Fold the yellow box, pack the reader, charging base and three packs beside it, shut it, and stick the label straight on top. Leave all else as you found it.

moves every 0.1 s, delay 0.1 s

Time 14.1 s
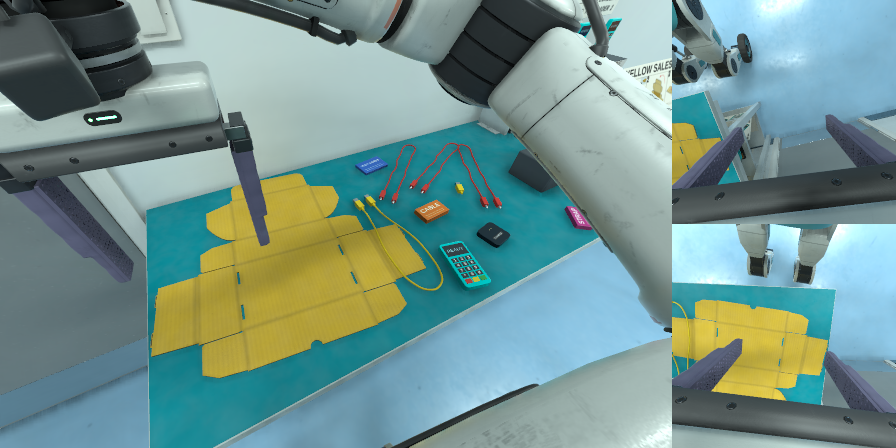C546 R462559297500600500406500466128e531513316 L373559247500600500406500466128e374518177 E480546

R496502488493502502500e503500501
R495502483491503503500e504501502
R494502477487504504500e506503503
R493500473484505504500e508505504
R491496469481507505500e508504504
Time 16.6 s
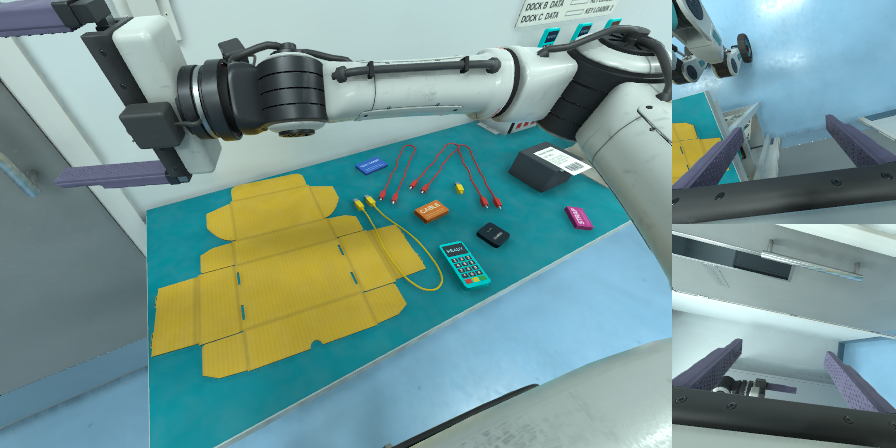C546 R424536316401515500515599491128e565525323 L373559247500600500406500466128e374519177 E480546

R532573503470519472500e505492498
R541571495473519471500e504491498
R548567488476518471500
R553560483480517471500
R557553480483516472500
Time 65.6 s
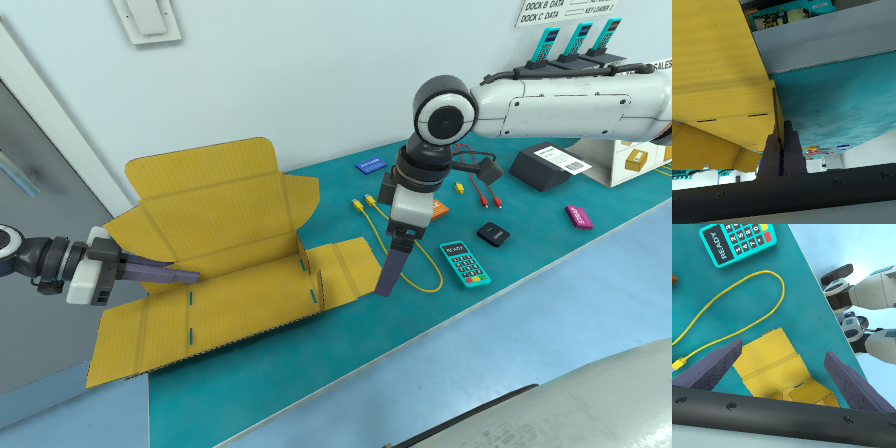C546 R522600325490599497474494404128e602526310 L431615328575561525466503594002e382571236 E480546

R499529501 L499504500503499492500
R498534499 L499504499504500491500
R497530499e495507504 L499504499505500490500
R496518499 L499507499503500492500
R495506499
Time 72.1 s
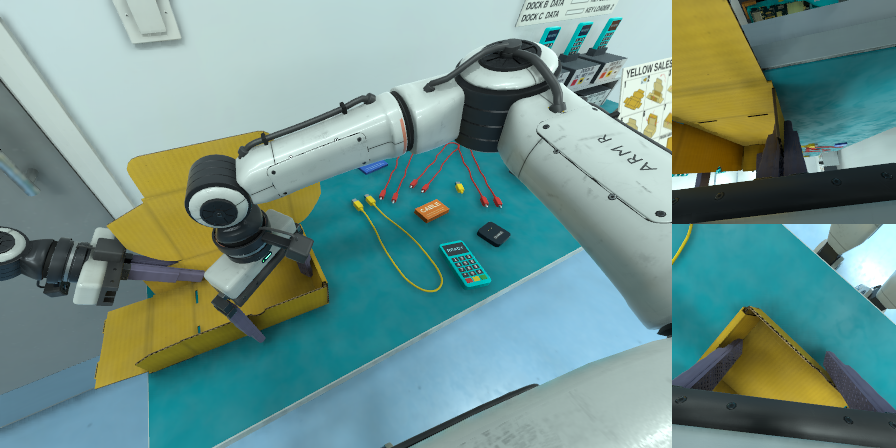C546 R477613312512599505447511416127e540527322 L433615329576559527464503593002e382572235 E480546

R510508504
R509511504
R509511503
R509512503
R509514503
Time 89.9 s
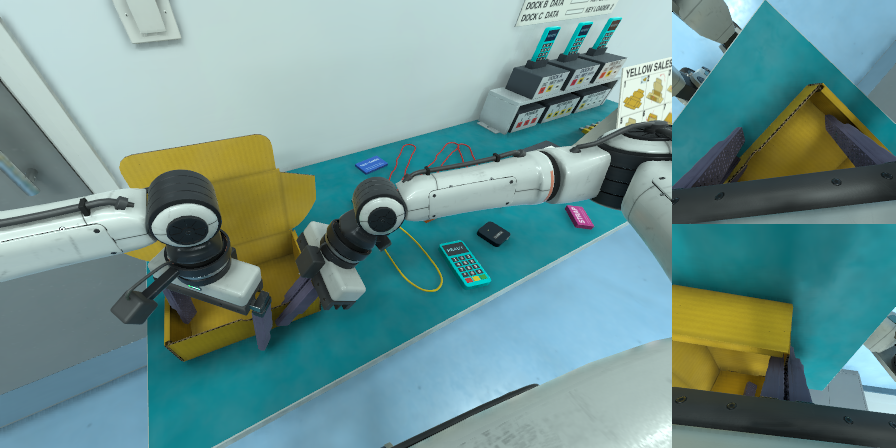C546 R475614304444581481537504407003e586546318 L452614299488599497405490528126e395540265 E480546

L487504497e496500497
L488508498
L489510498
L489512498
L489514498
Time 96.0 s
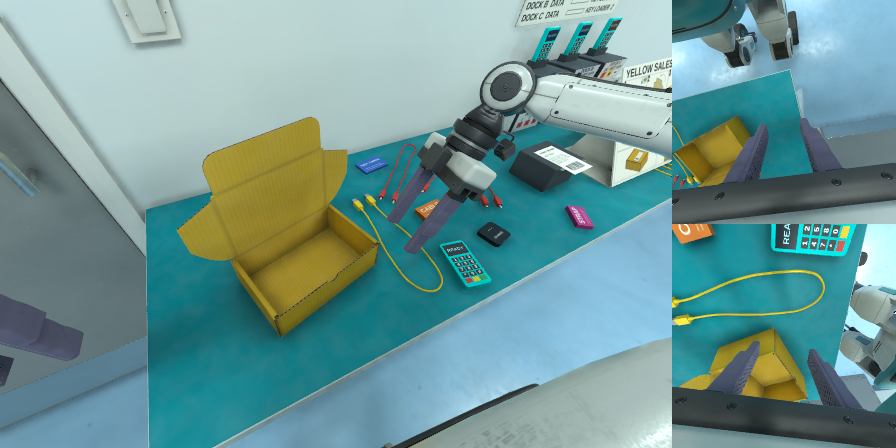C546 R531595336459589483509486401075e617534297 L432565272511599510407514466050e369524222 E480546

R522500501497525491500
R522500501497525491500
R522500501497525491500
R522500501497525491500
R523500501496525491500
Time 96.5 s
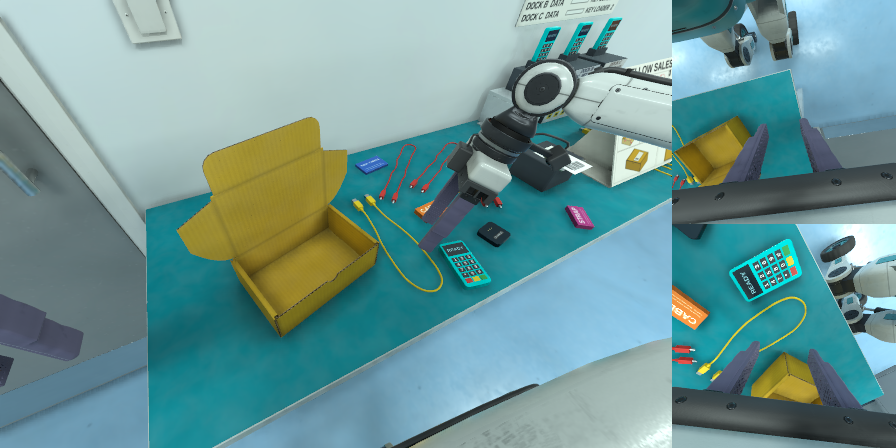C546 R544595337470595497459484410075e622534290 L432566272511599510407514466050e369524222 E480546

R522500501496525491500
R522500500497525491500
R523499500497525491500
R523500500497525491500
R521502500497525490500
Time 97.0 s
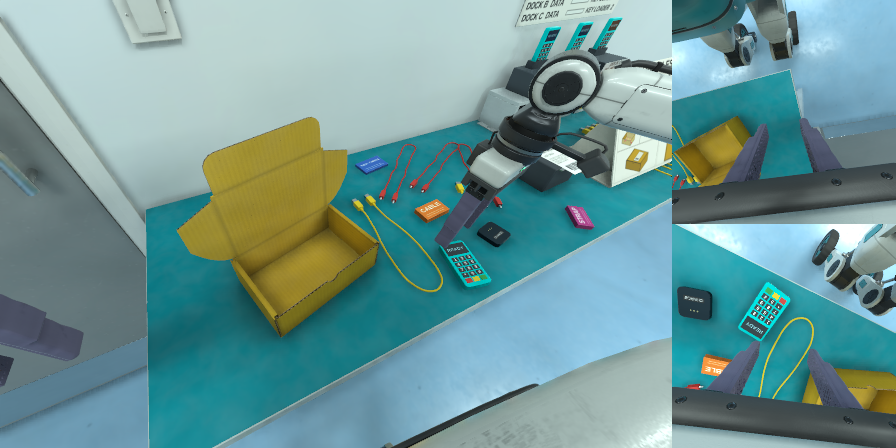C546 R556595337486599502420489441075e623534288 L432565272511599510407514466050e369524222 E480546

R519504499497525490500
R517507499497524492500
R513513499498515495500
R508518500
R504522500
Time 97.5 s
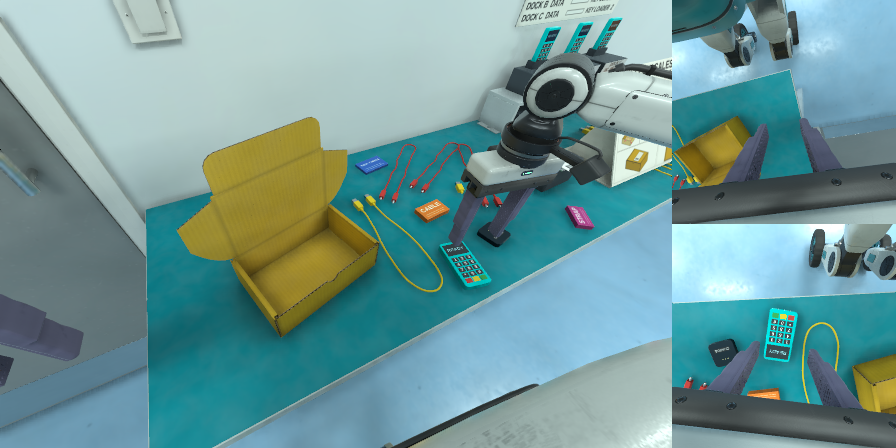C546 R565599337500600500403500476075e623535288 L432565272511599510407514466050e369524222 E480546

R502523500e501500499
R501515500
hold
hold
hold
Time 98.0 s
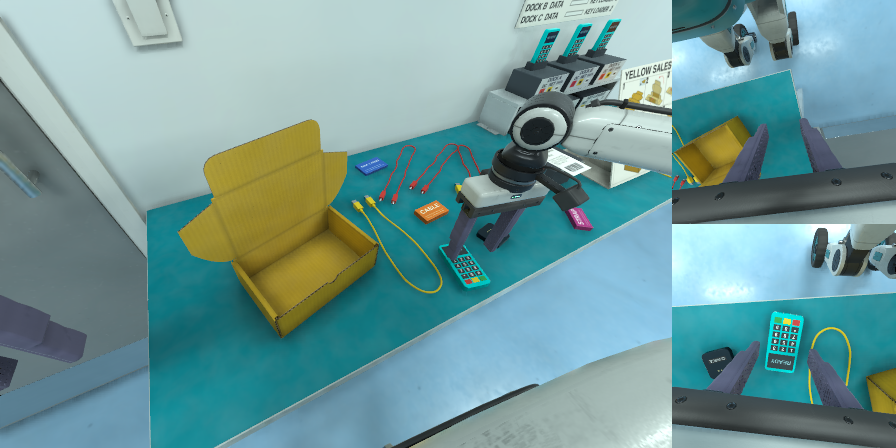C546 R566608337500600500403500476075e623536288 L432567272511599510407514466050e369524221 E480546

hold
hold
R500518501
R500535502500501500500
R500531501
R500518500
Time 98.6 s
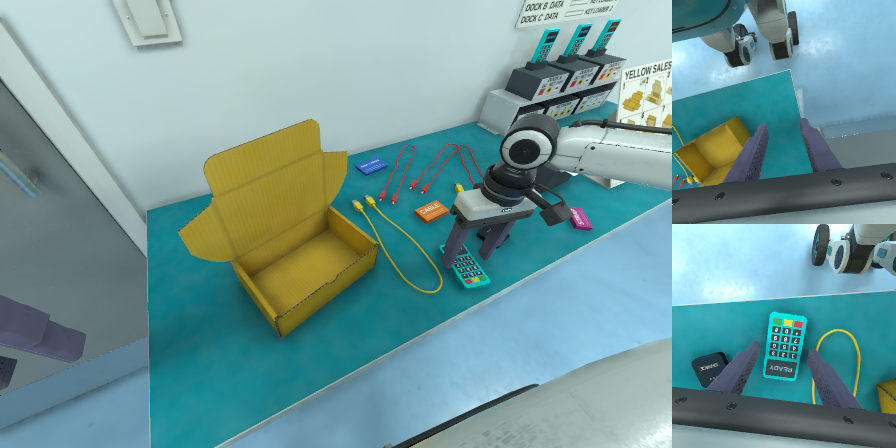C546 R566618337500600499403500476075e622538289 L432566272511599510407514466050e369524221 E480546

R500508500
hold
hold
R500500499500500500468
hold
hold
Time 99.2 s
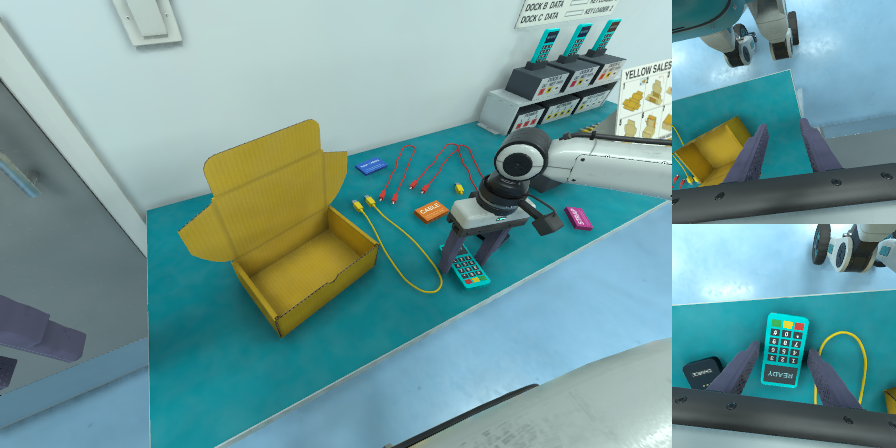C546 R566621337500600500403500476067e622538289 L432566272511599510407514466050e369524221 E480546

hold
hold
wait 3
R500483500
R500466500
R498460500
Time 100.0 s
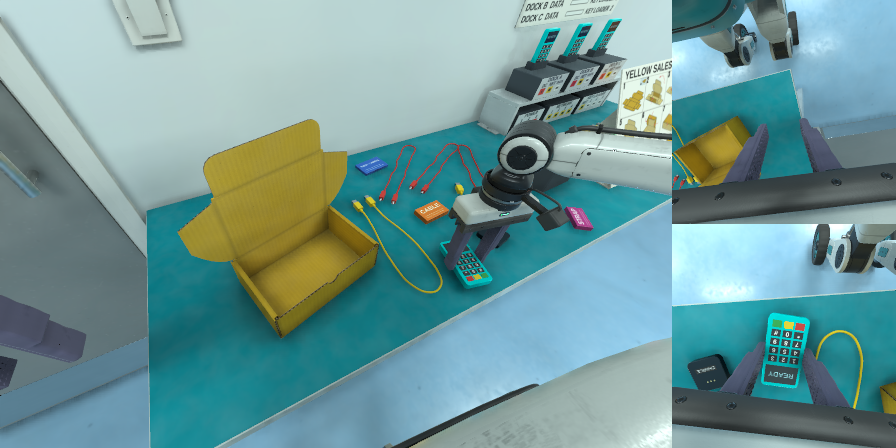C546 R566613337500600500403500476057e623537288 L432566272511599510407514466050e369524221 E480546

R495463500
R490467499
R483472498500499500500e492491511 Le501500500
R472479497500496500500
R462485496500493500500
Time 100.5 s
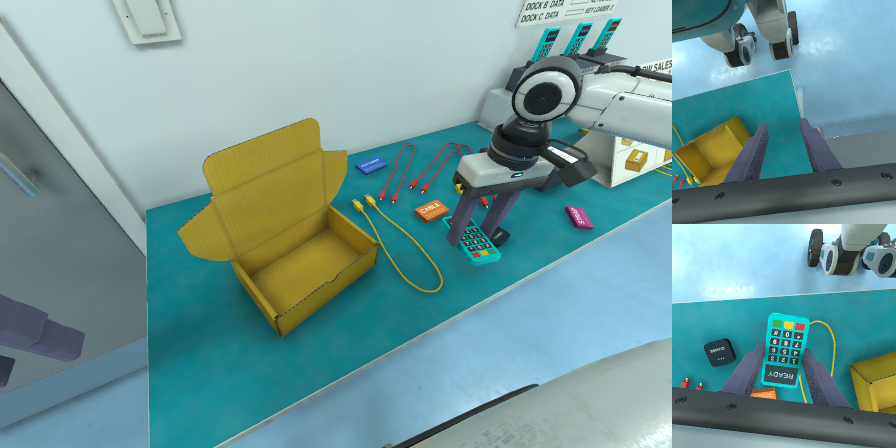C546 R558595336500600500404500474057e619532293 L432565272511599510407514466050e369523221 E480546

R453492493500491500500
R447497492500491500500
R443499492500492500500
R441499493500492501500e457492532
R441500492500491501500e453491529
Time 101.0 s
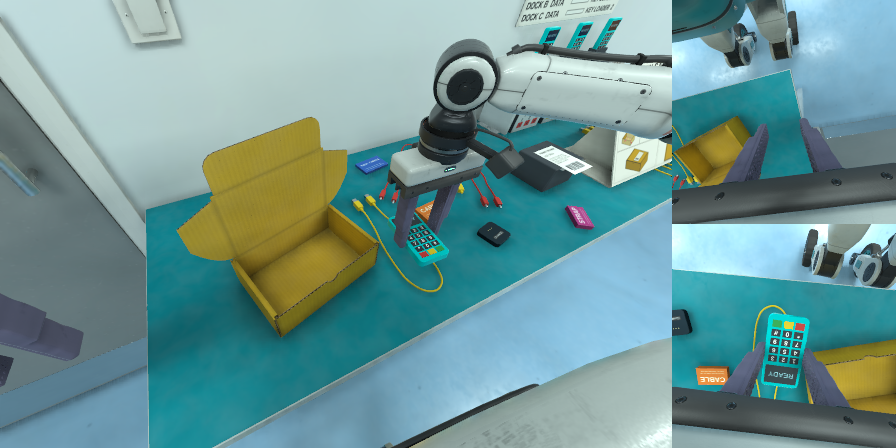C546 R529593332501600500409501458057e600528311 L432565272511599510407514466050e369523221 E480546

R441500492500491501500e450495526
R441499492500491501500e448497522
R441499493500491501500e448495517
R443501493500492501500
R445503493501492501500
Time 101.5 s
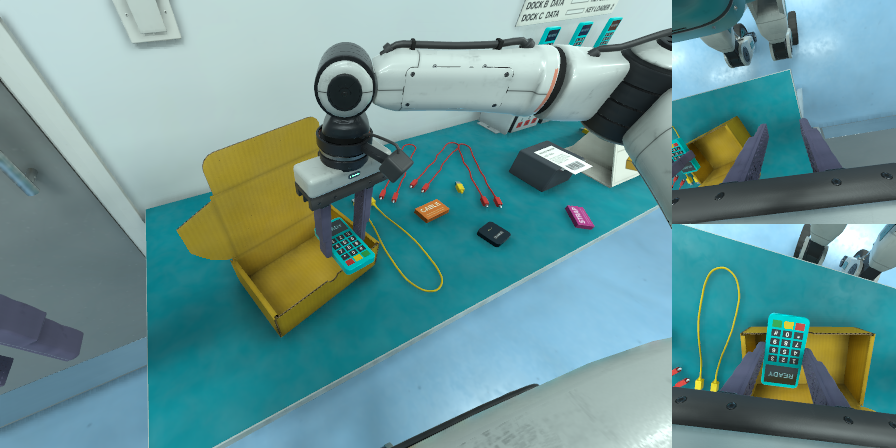C546 R496593328501600499417500444057e570525322 L432565272511599510407514466050e369523221 E480546

R451508493501491501500
R459514495500492501500
R469524497500495501500
R479532498
R489539499e489517500
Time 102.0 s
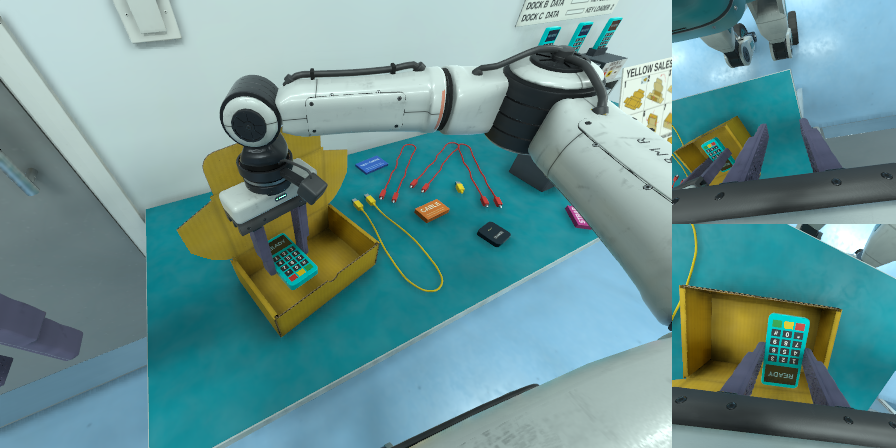C546 R475604325501600499425500434057e550532324 L432565272511599510407514466050e369523221 E480546

R495542500e494517501
R498532500
R500518501500500500514
R501507501500500500512
R501502500
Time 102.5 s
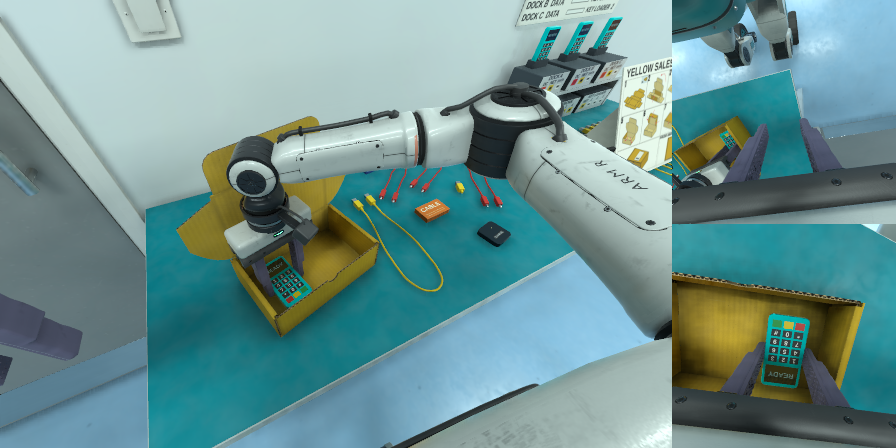C546 R474618325500600500424500435070e548538324 L432565272511599510407514466050e369523221 E480546

hold
hold
hold
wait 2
R500484500
R500468500
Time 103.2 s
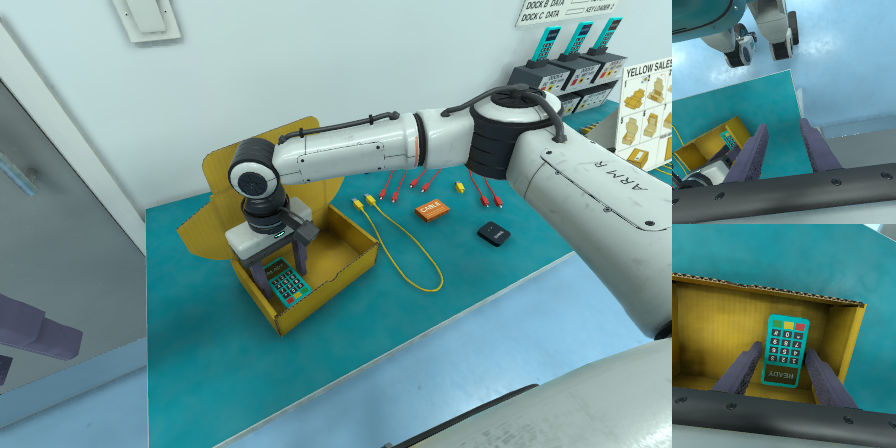C546 R474617325500600499424500435069e548537324 L432565272511599510407514466050e369523221 E480546

R501462499
R503464499
R508467498500500500500
R514470496500501500517e515483500
R523475493500505500500e522482499
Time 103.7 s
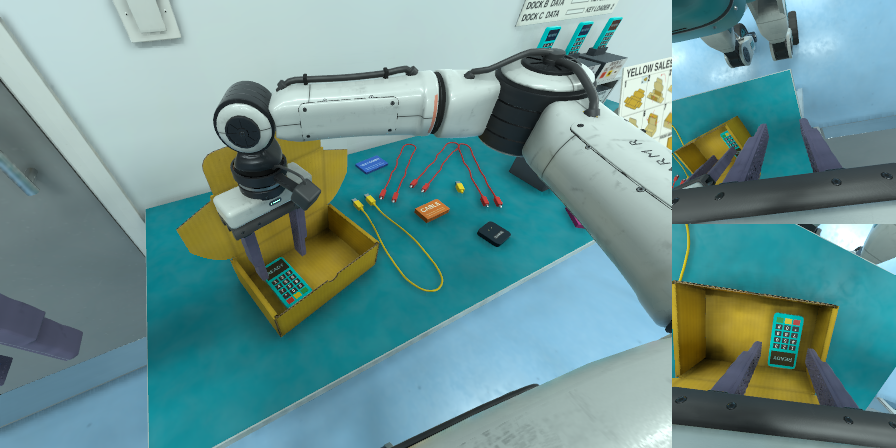C546 R477598324500600500424500435069e553527324 L432565272511599510407514466050e369523221 E480546

R530480490500510500500e529488499
R538484489499512499500e536493498
R543486488499512499500e541492495
R546489486499512500500
R547489486499512500500
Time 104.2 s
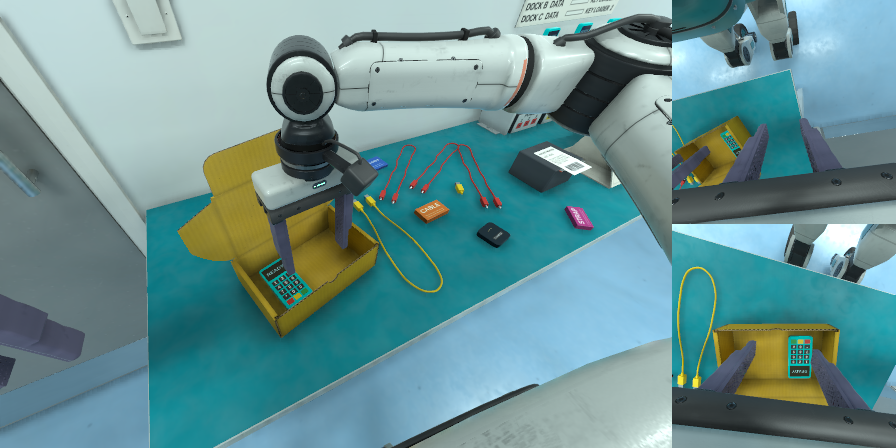C546 R496588318499600500413500450086e574522321 L432566272511599510407514466050e369523221 E480546

R548489486499512499500
R548489485500512499500
R548490485499512499500
R545490487499511499500
R527494492499507499500
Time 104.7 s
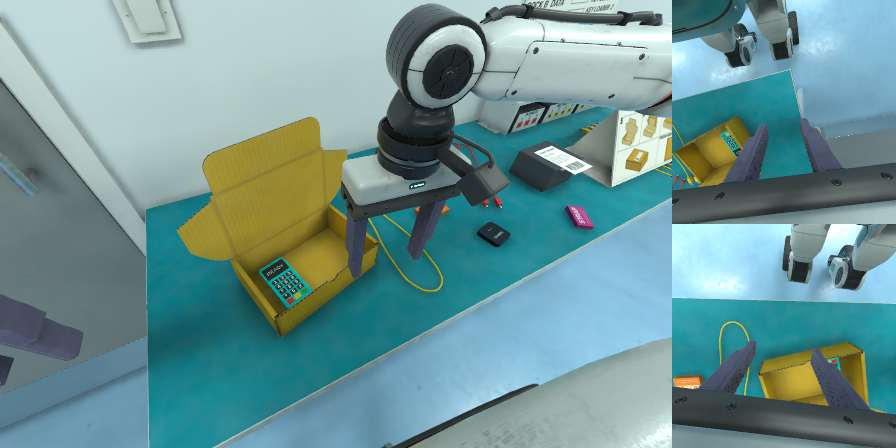C546 R522582310499600500404499472086e600523310 L432565272511599510407514466050e369523221 E480546

R509499497
hold
hold
hold
B500500503
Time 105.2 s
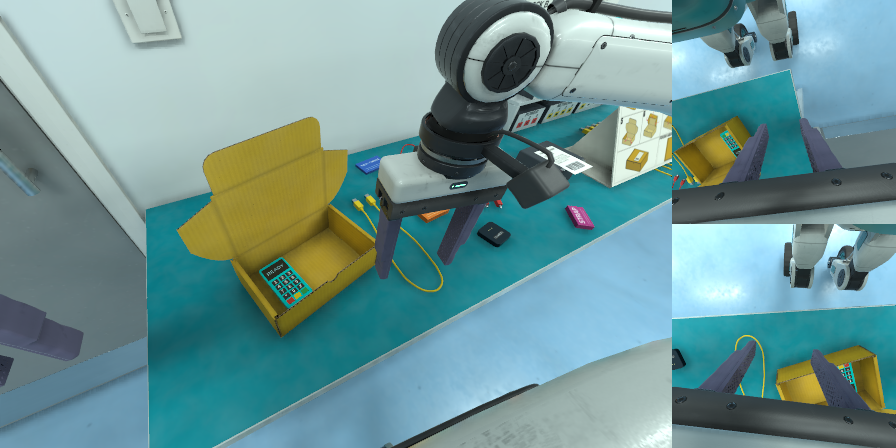C546 R527581309500600500403500476086e602523309 L432565272511599510407514466050e369523221 E480546

B499500509
B499500515
B498500522
B498500528
B497500533
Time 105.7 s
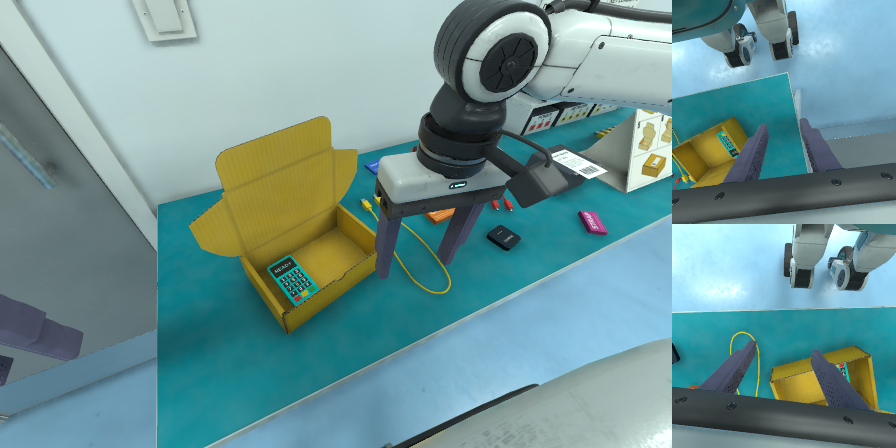C546 R527581309500600500403500475086e600523310 L432565272511599510407514466050e369523219 E480546

R499499500 B497500539
B497500545
L499500499 B496500550
B496500554
B495499559
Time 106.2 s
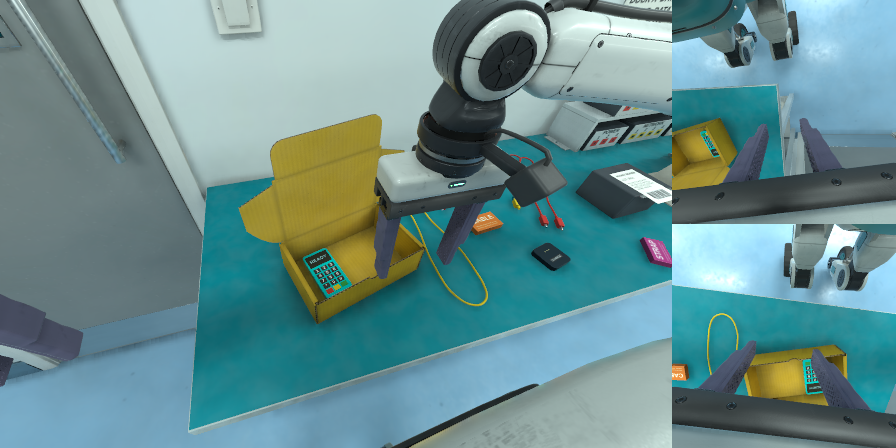C546 R527581309500600500403500475086e599523311 L432565272511599510407514466050e369523218 E480546

B495499563
B495500567
B495500571
R499500500 B494500574
B494500576
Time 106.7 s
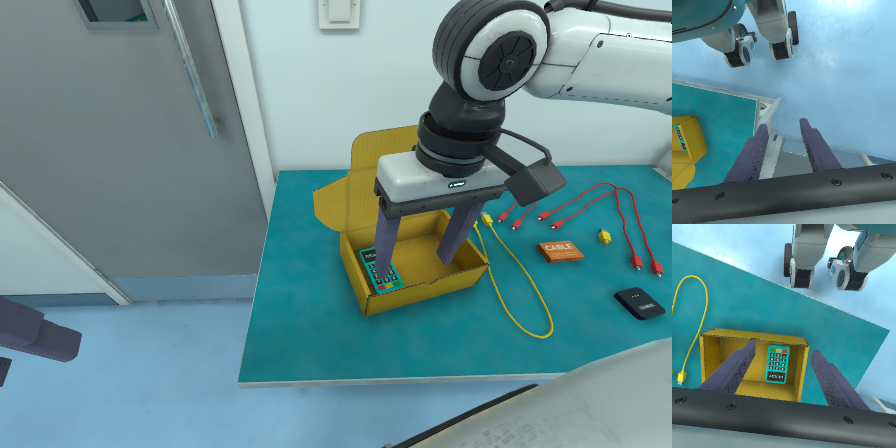C546 R527581309500600500403500475086e598523312 L432565272511599510407514466050e369523216 E480546

B494499578
R500500500500499500500 B494499581
B493500582
B493500582
B494499582
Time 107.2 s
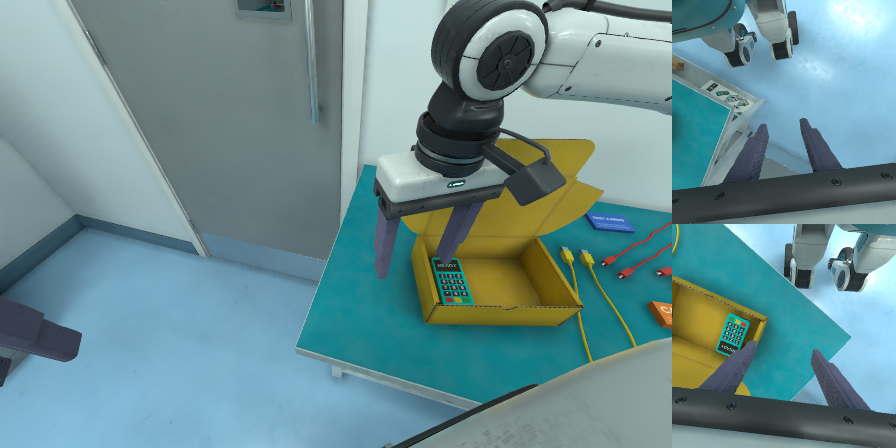C546 R527581309500600499403500475086e598523312 L432565272511599510407514466050e369523216 E480546

B494499583
B494500582
B494500581
B494499579
B493499577
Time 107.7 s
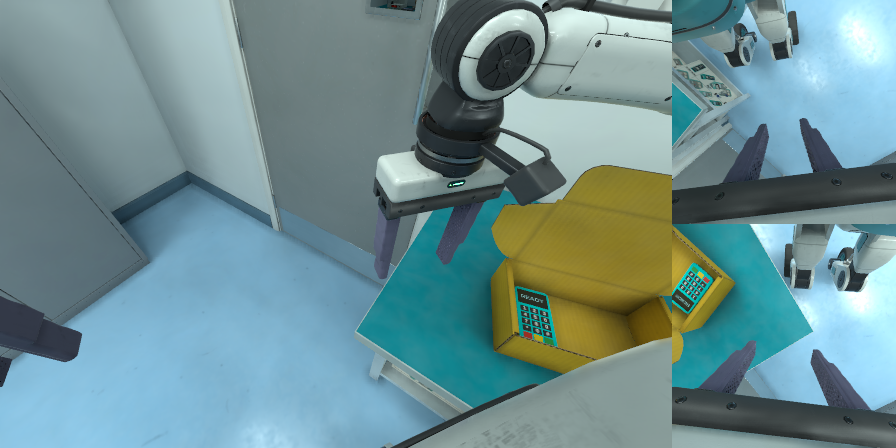C546 R527581309500600499403500475086e598523312 L432565272511599510407514466050e369523216 E480546

B494500575
B495500572
B495500569
B495500565
B495500560
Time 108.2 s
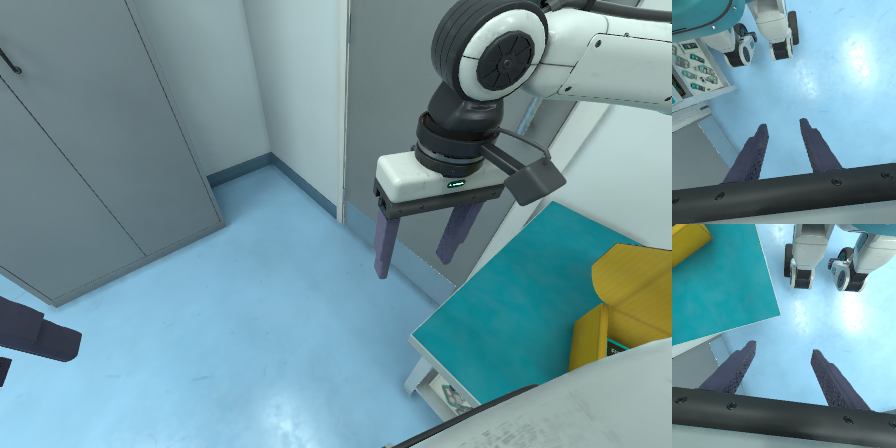C546 R527581309500600499403500475086e599523311 L432565272511599510407514466050e369523217 E480546

B495499556
B496499551
B497500546
B497500541
R500500500 B497500536
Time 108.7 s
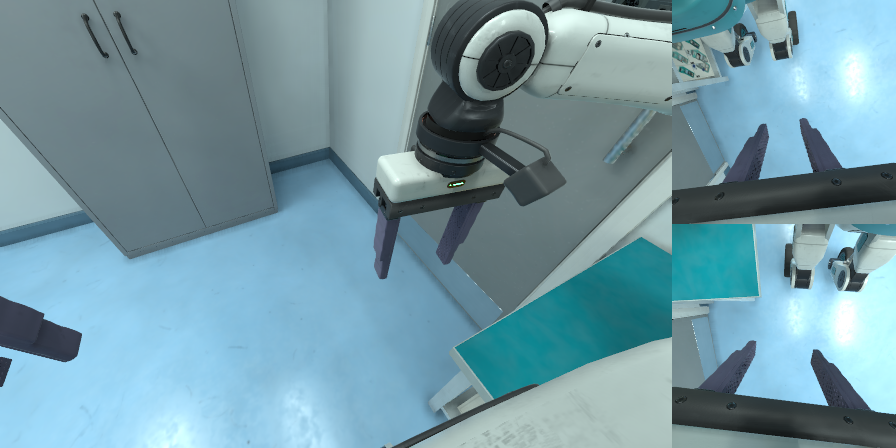C546 R527581309500600499403500475086e600523311 L432565272511599510407514466050e369523219 E480546

B497500529
R501500500 B498500523
L500500501 B499500517
R501500500500501500500 L501500501 B499500511
B499500505
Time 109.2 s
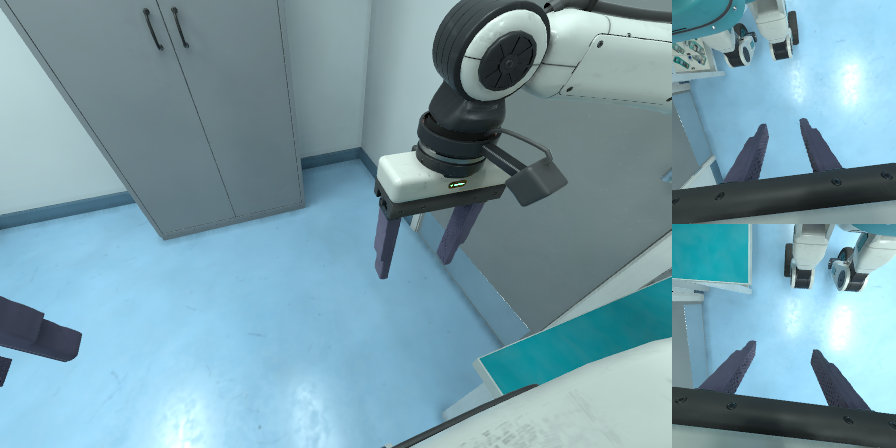C546 R527581309500600500403500475086e601523309 L432565272511599510407514466050e369523221 E480546

B495500501
B484500500
B471500500
B459500500
B449500500
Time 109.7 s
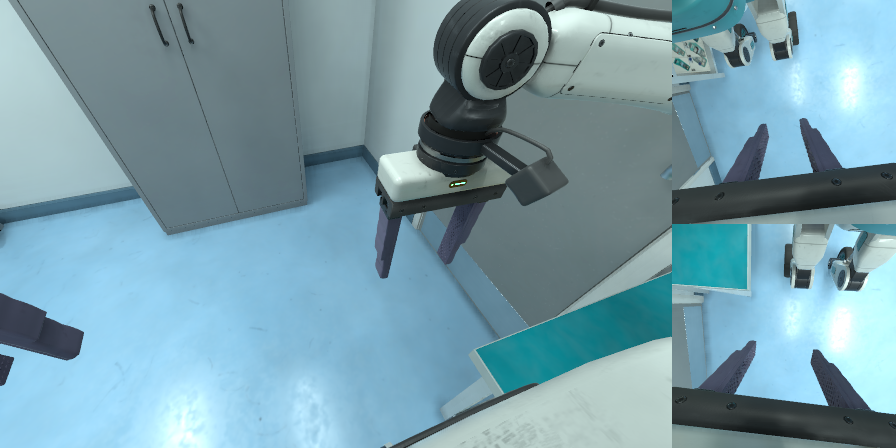C546 R527581309500600499403500476086e602523307 L432565272511599510407514466050e370523219 E480546

B442500501
R500500499 B439500501
B440500500
B443500500
B449500500
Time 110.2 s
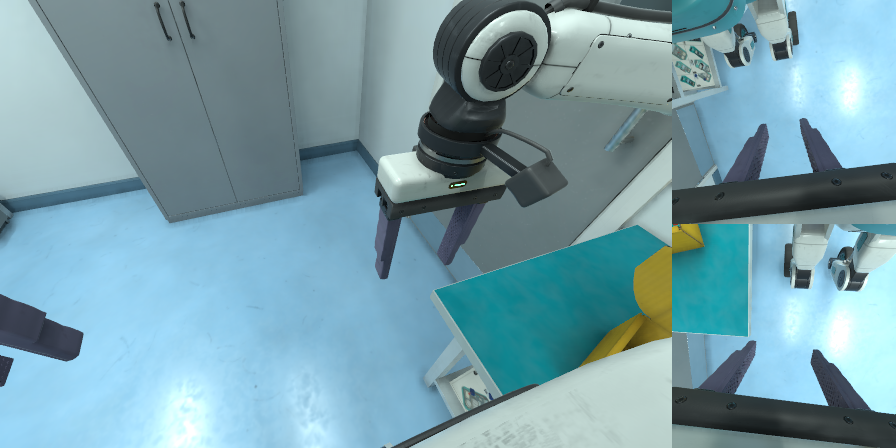C546 R527581309500600500403500475086e602523307 L432565272511599510407514466050e370523218 E480546

B457500500
B468500500
B481500500
R500501502500500500500
hold
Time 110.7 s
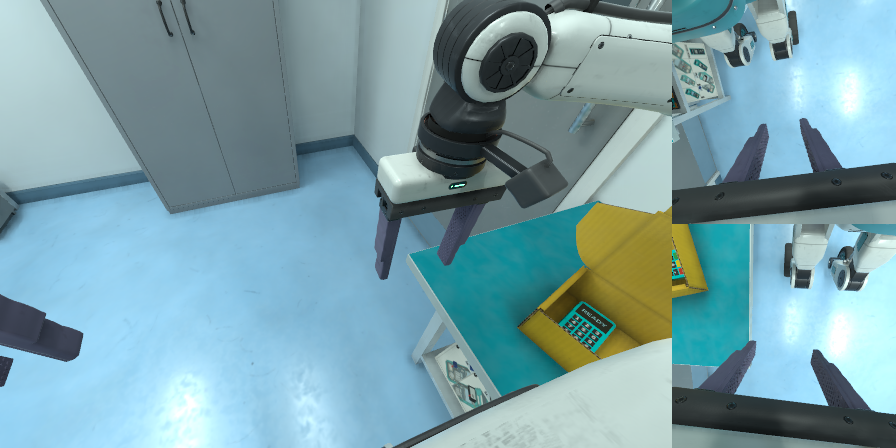C546 R527581309500600500403500475086e601523310 L432565272511599510407514466050e369523222 E480546

hold
hold
hold
hold
hold
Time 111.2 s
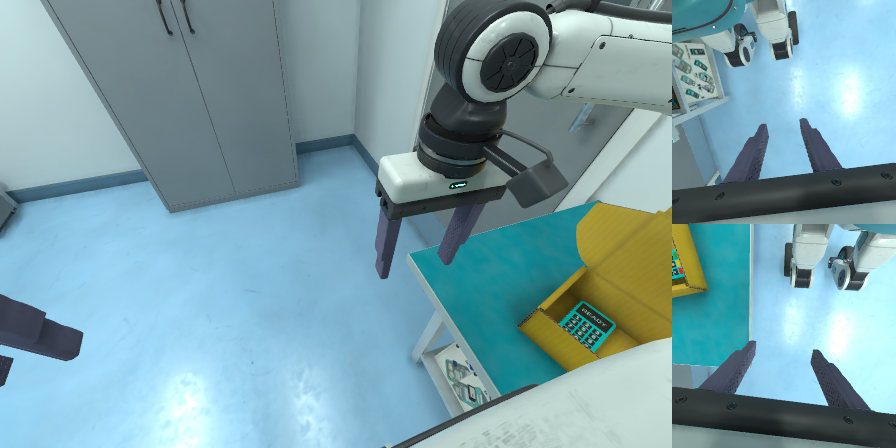C546 R527581309500600500403500475086e602523309 L432565272511599510407514466050e369523221 E480546

B500500498
B500500492
B500500485
B501500477
B501500470
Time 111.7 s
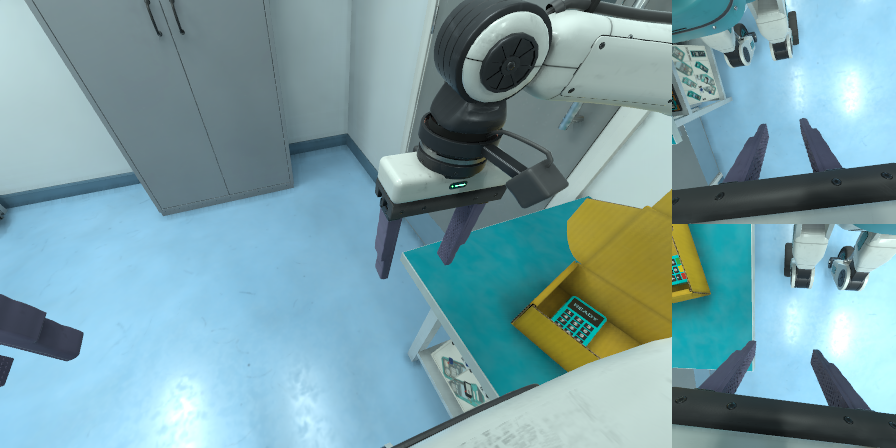C546 R527581309500600500403500475086e602523309 L432565272511599510407514466050e369523221 E480546

L500500501 B501500463
R501500500 B500500457
B500500450
L501500500 B501500444
B501500439
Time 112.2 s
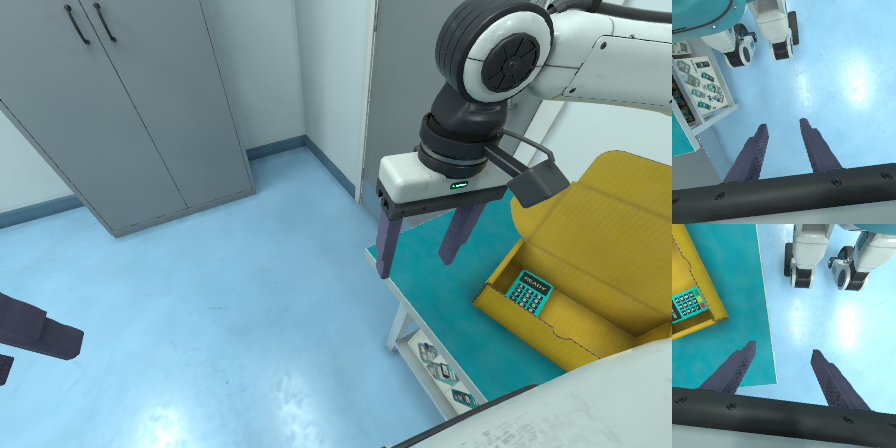C546 R527581309500600500403500475086e602523309 L432565272511599510407514466050e369523222 E480546

B501500435
B501500430
B501500427
R501500500 B501500424
B502500421
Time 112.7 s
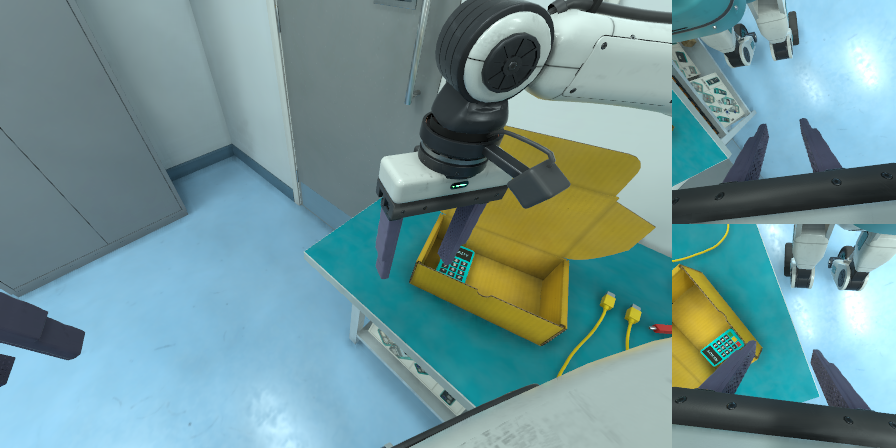C546 R527581309500600500403500475086e602523309 L432565272511599510407514466050e369523222 E480546

B502500420
B501500419
B501500419
B501500419
B501500421
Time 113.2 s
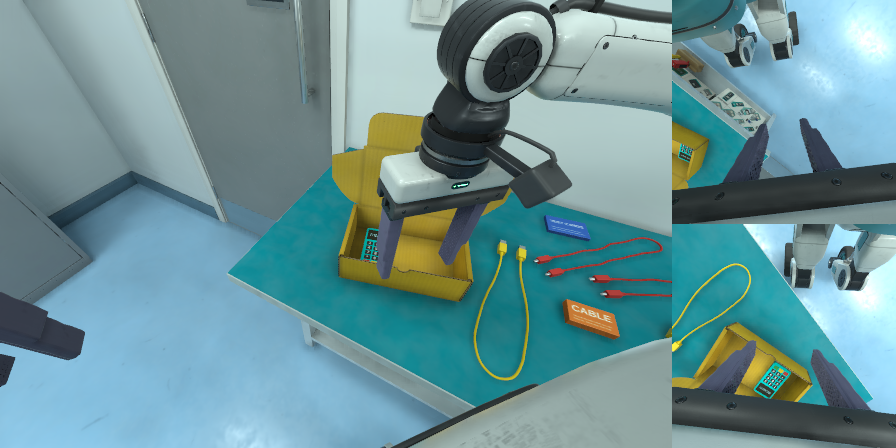C546 R527581309500600500403500475086e602523309 L432565272511599510407514466050e369523222 E480546

B501500423
B501500425
B501500428
B502500433
B502500437
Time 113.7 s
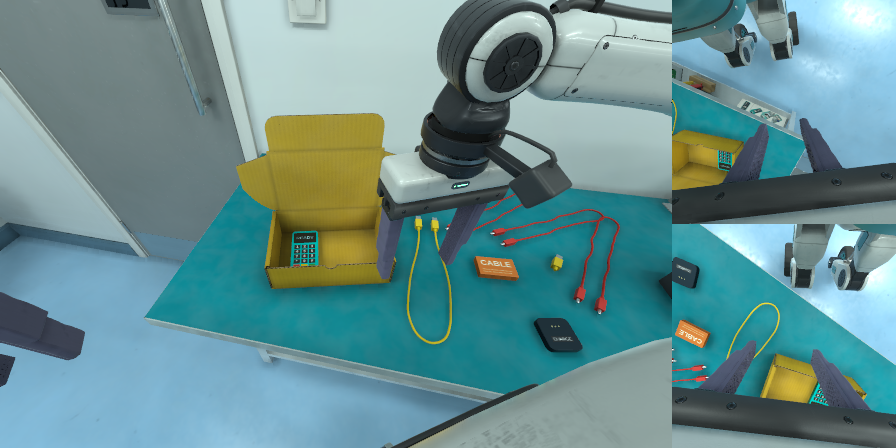C546 R527581309500600500403500475086e602523309 L432565272511599510407514466050e369523222 E480546

B501500442
B500499448
B500499454
R499500500 B501500460
B501501467
